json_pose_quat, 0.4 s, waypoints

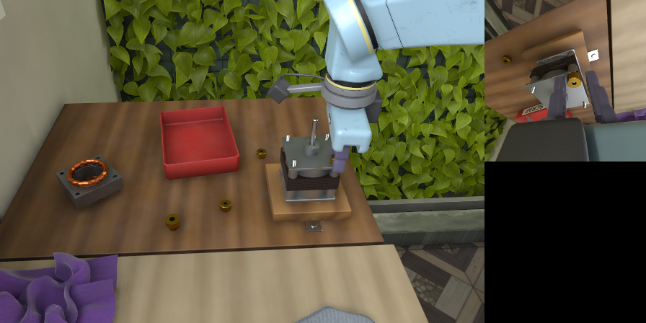R 450 -240 106, 0 0 -100, 14 99 0, 26. Camera 618 214 463, -5 -77 -63, -100 6 1
{"arm": {"position": [0.450, -0.240, 0.106], "rotation": [0.002, -0.069, -0.998, -0.001], "gripper": 0.026}}

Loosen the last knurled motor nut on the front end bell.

{"arm": {"position": [0.442, -0.234, 0.106], "rotation": [0.001, -0.488, -0.873, -0.002]}}
